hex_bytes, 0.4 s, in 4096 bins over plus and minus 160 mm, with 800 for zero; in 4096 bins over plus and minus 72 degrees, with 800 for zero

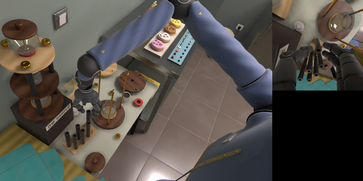R -79 922 572, 5 100 0, 99 -5 -9, 30, tips 0 -27 177, 15 26 178, -15 26 178. Camera 1816, 14 77 62, 98 -18 0

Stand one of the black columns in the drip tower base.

7FD7FC815800800800E0D80084C7FF8007B28098007B67FE
